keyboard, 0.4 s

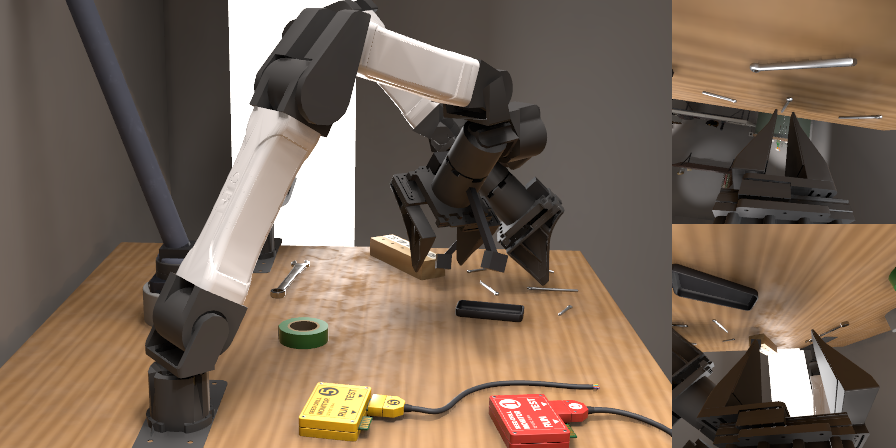R 140 376 1227, -30 79 53, -88 -1 -47, 68. L 300 435 1347, 70 70 -10, 15 0 99, 18. Camera 458, 0 26 97, 100 0 0

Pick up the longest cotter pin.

L> a1 f10 w2
